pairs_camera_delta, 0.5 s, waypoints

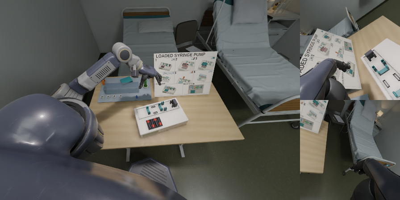R 557 163 295, 0 59 81, 44 -73 53, 96, tips 15 -12 123, 21 106 124, 4 106 125, -13 107 122, -28 104 102. L 0 -88 606, 1 59 81, -96 24 -16, 96, tips 15 12 123, 24 -105 124, 6 -107 125, -10 -40 66, -21 -39 60. Base. Head 26 54. Camera 1494, 0 -59 -81

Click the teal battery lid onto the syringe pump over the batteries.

R: position x=+0 y=+0 z=+0 | L: position x=-135 y=-77 z=+91 rotation rx=-0.1 ry=-5.1 rz=-6.0 thumb thumb_x=+0 thumb_y=+0 thumb_z=+0 index index_x=+0 index_y=+0 index_z=+0 middle middle_x=+0 middle_y=+0 middle_z=+0 ring ring_x=+0 ring_y=+0 ring_z=+0 little little_x=+0 little_y=+0 little_z=+0 | base forward=+0 left=+0 turn_left=+0.0
